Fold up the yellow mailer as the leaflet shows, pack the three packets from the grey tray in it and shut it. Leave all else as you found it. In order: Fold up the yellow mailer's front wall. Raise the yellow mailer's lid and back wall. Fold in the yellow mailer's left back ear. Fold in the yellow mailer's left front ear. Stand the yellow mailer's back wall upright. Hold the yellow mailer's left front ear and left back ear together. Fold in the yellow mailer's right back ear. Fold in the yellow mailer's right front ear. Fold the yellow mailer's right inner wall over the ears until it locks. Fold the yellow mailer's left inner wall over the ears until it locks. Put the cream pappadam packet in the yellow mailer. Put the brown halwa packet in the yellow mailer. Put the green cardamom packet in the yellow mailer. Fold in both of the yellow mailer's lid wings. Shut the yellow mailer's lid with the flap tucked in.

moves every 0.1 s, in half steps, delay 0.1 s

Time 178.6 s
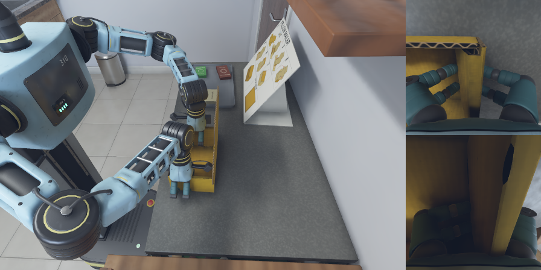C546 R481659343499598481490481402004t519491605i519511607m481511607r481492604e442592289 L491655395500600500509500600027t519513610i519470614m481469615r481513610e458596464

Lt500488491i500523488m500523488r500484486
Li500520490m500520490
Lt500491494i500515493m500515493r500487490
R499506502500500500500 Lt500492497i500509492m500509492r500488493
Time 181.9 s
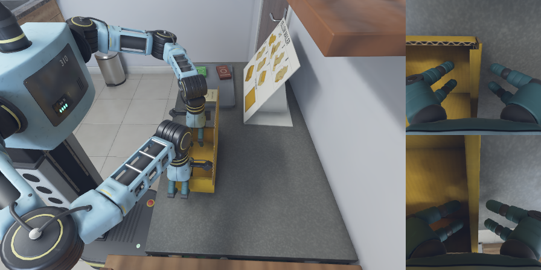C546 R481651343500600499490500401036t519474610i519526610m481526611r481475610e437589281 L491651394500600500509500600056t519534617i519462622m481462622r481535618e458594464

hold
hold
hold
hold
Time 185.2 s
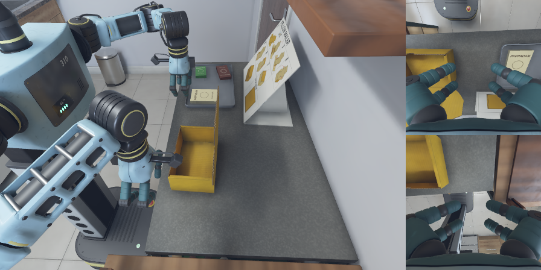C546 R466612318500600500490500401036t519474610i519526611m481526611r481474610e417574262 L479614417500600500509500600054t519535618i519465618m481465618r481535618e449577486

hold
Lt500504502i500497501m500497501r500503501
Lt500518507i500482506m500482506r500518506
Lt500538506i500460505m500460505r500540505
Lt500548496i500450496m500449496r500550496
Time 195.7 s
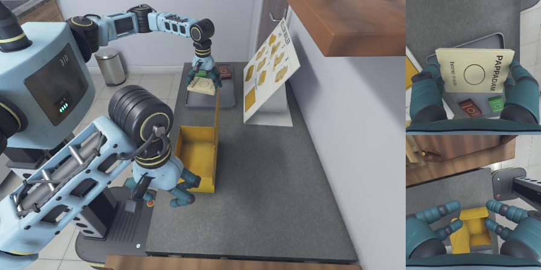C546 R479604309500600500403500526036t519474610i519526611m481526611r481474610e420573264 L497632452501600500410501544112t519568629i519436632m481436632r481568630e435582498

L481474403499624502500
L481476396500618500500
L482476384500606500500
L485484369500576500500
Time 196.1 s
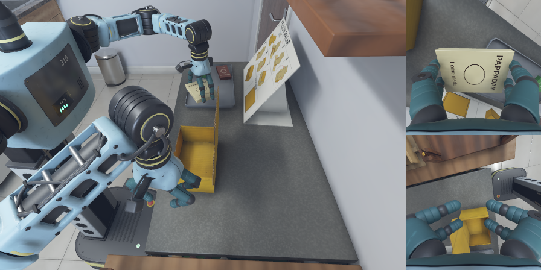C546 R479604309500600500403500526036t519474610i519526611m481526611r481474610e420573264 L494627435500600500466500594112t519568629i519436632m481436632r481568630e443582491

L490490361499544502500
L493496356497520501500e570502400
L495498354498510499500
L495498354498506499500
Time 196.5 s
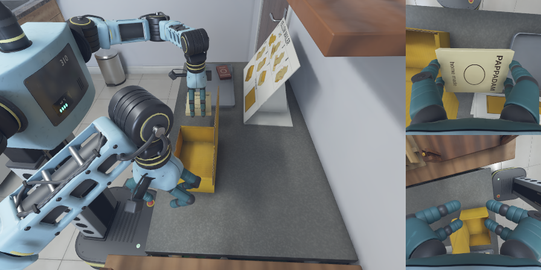C546 R479604308500600500403500526036t519474610i519526611m481526611r481474610e420573264 L492625411499600501501499600112t519568629i519436632m481436632r481568630e455584477

L493498356498506499500
L493500356498506499500
L494502359498506499500
L494518387
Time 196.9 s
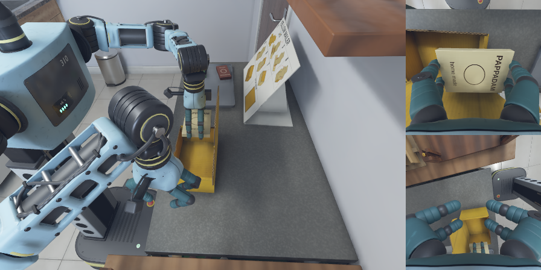C546 R479604308500600500403500526036t519474610i519526611m481526611r481474610e420573264 L491625385499600501506499600112t519568629i519436632m481436632r481568630e464583455

L495532425497502498500
L497530464
hold
hold
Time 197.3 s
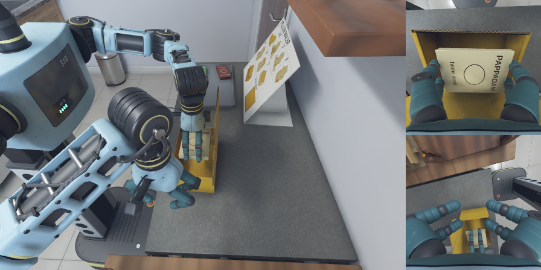C546 R479604308500600500403500526036t519474610i519526611m481526611r481474610e420573264 L490630368499600501509499600112t519568629i519436632m481436632r481568630e465585440

hold
L499500502
hold
hold
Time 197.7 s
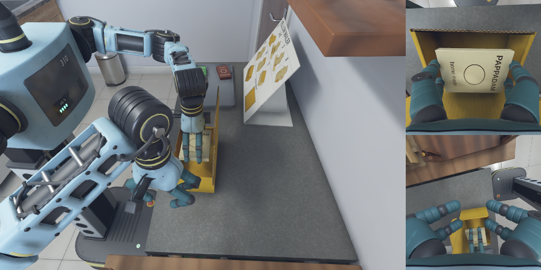C546 R479604308500600500403500526036t519474610i519526611m481526611r481474610e420573264 L490630368500600500508500600112t519568629i519436632m481436632r481568630e465585440

hold
L498500506
hold
hold
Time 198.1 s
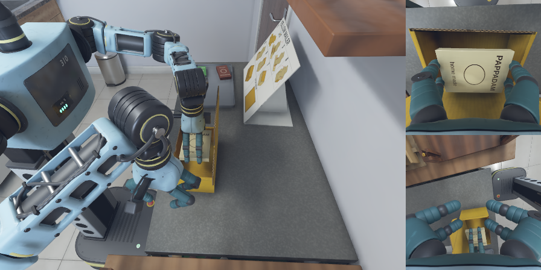C546 R479604308500600500403500526036t519474610i519526611m481526611r481474610e420573264 L490631369500600500508500600112t519568629i519436632m481436632r481568630e465585440

hold
L498524503
L498550503
L498570503e496524499
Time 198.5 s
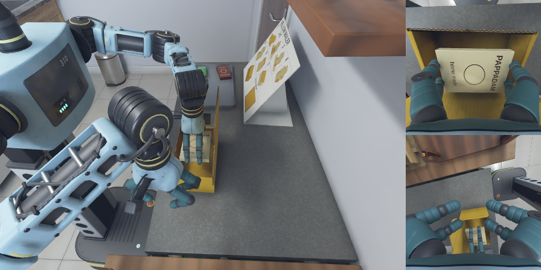C546 R478604308500600500403500526036t519474610i519526611m481526611r481474610e420573264 L490633369500600500508500600112t519568629i519436632m481436632r481568630e465586441

L499574502
L499574502
L496570502
L498552503
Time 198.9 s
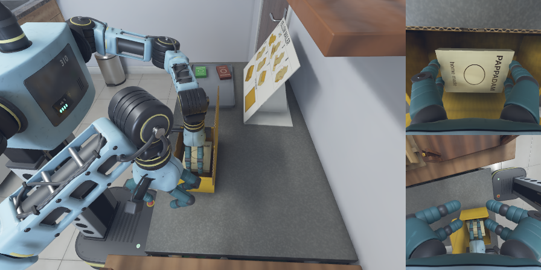C546 R479604308500600500403500526036t519474610i519526611m481526611r481474610e420573264 L491647369500600500508500600112t519568629i519436632m481436632r481568630e464591441

L496532502
L499516502
hold
L498502503
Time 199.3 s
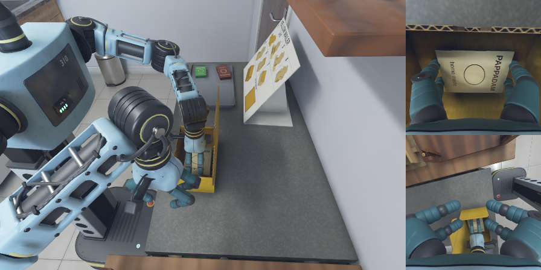C546 R478604308500600500403500526036t519474610i519526611m481526611r481474610e420573264 L490653369500600500508500600112t519568629i519436632m481436632r481568630e463594440

L498502503
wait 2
Lt500490503i500519504m500520504r500480505
Lt499500500i500501500m500501500r500501500
Lt500502500i500498499m500498499r500502499
Lt500504499i500496498m500496498r500504497
Lt500510495i500490495m500490495r500509494
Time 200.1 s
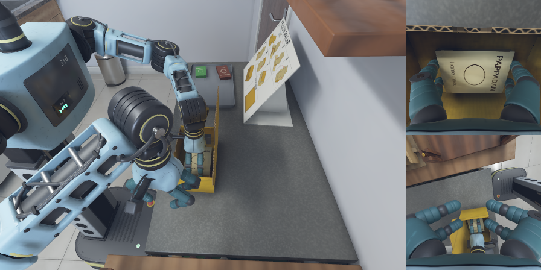C546 R478604308500600500403500526036t519474610i519526611m481526611r481474610e420573264 L490653369500600500508500600112t518570628i519434631m481434631r481570629e463594441

Lt500508495i500489494m500489493r500510493
Lt500504497i500493496m500493496r500505497
Lt500499500r500499500
L499494502
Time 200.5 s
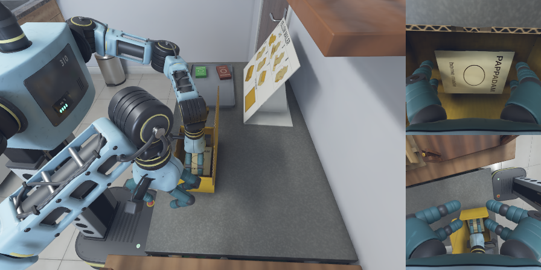C546 R479604308500600500403500526036t519474610i519526611m481526611r481474610e420573264 L490653369500600500508500600112t518578624i519424626m481424625r481579623e463594441

L499488502r500498502
L499464502r500499501
L499432502
L497398508
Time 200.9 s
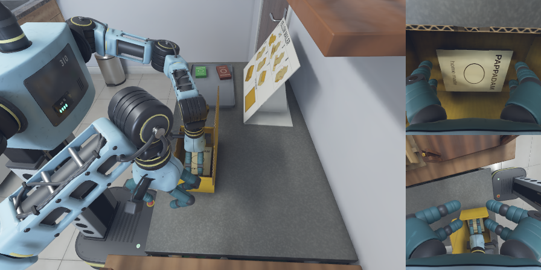C546 R479604308500600500403500526036t519474610i519526611m481526611r481474610e420573264 L490651369500600500508500600112t518577625i519424625m481423625r481576625e463593441

L498372521
L500382553e508448542
L501420599e497466583
L503462639e483484614
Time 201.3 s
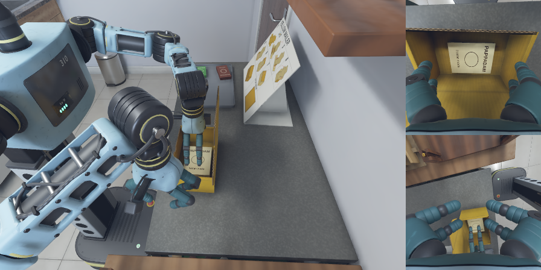C546 R478604308500600500403500526036t519474610i519526611m481526611r481474610e420573264 L491631372501600499508501600112t518577625i519424625m481423625r481576625e465586444

L504486659
L505494665
L503498664
L504498662
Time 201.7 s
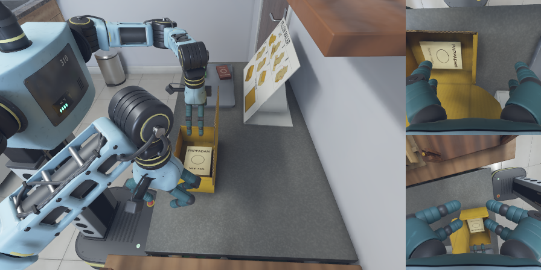C546 R479604309500600500403500526036t519474610i519526611m481526611r481474610e420573264 L492626397501600499508501600112t518577625i519424625m481423625r481576625e460584467

L504498662503500502500
L511498662503498502500
L520502660503494502500
L533504659502492501500e437482561
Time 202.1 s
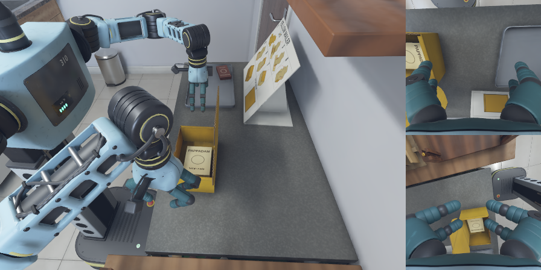C546 R478604308500600500403500526036t519474610i519526611m481526611r481474610e420573264 L494626426500600499508501600112t518577625i519424625m481423625r481576625e448583486

L539506657502490501500
L544506657503488499500
L545506656503486499500
L545506656503486499500
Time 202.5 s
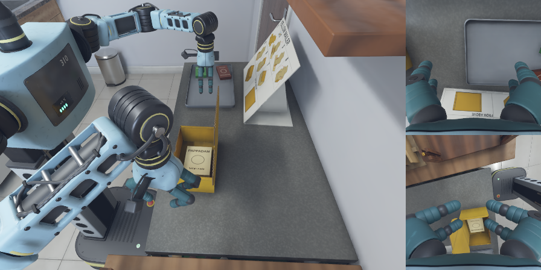C546 R478604309500600500403500526036t519474610i519526611m481526611r481474610e420573264 L501627453500600499502501600112t518577625i519424625m481423625r481576625e437580496

L545506656503486499500
L545506656501488498500
L545506656501488498500
L546510654503488499500
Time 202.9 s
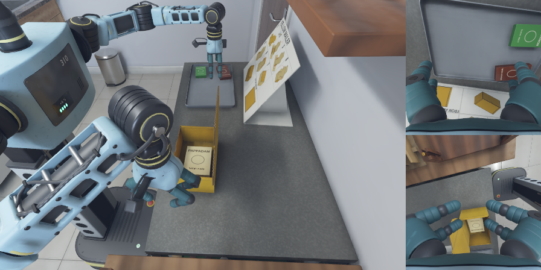C546 R479604309500600500403500526036t519474610i519526611m481526611r481474610e420573264 L510628480499600499494501600112t518577625i519424625m481423625r481576625e435580498

L545516651504486498500
L536532626504488498500
L520552581
L508556539
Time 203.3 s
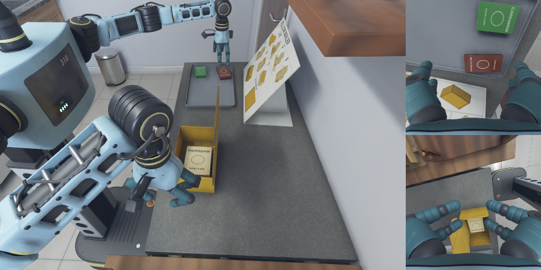C546 R479604309500600500403500526036t519474610i519526611m481526611r481474610e420573264 L518631506499600498487502599112t518577625i519424625m481424625r481576625e443580491

hold
L498514503
hold
hold
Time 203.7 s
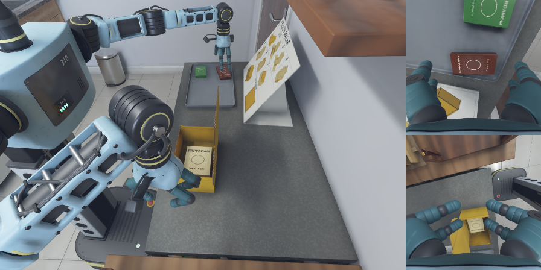C546 R479604309500600500403500526036t519474610i519526611m481526611r481474610e420573264 L520638511500600499486501599112t518577625i519424625m481424625r481576625e446582488

hold
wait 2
L495498497
L493496496
hold
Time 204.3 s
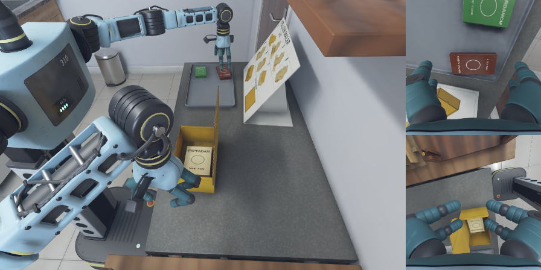C546 R479604309500600500403500526036t519474610i519526611m481526611r481474610e420573264 L519638511500600500486500599112t518577625i519424625m481424625r481576625e446582488

hold
hold
L501518496t500497502i500504502m500504502r500497502
L504538493t500495503i500505503m500505503r500496503
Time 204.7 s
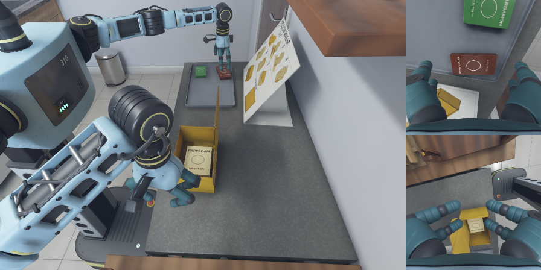C546 R479604309500600500403500526036t519474610i519526611m481526611r481474610e420573264 L519638511500600500486500599112t518577625i519424625m481424625r481576625e445582489

L504552493m500505503r500496503
L501552496i500504502m500504502r500496502
L497546498t500491503i500515505m500515505r500485505
L496538499t500498501i500504502m500504502r500494502
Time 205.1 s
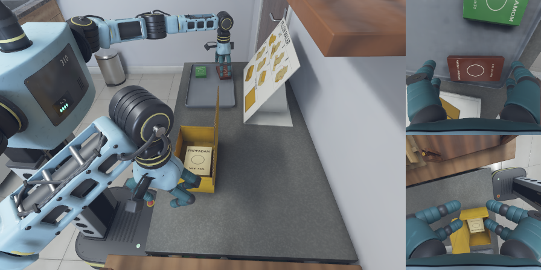C546 R479604309500600500403500526036t519474610i519526611m481526611r481474610e420573264 L520647510500600500486500599112t518572628i519429628m481429628r481571628e447585486

L497528498t500491504i500513505m500513505r500487505
L498518496t500504499i500493498m500493498r500507498
L498510496500498500500r500507497
Lt500505498i500491496m500491496r500507497
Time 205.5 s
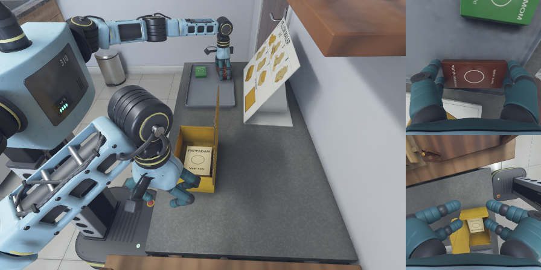C546 R478604309500600500403500526036t519474610i519526611m481526611r481474610e420573264 L520652510500600500486500599112t518568629i519435631m481434631r481568630e448587485

Li500496498m500496498r500503498
Lm500499499r500501500
Lr500499500
hold
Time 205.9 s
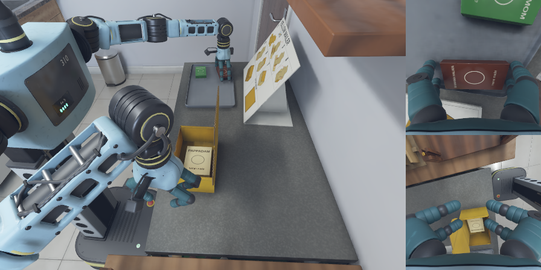C546 R479604309500600500403500526036t519474610i519526611m481526611r481474610e420573264 L520652510500600500485500599112t518571628i519429628m481429628r481572628e448587484

hold
Lt500495503i500505503m500504502r500496502
Lr500497502
L497498498t500494502i500506502r500497502
Lt500499500i500506501m500503502r500497502
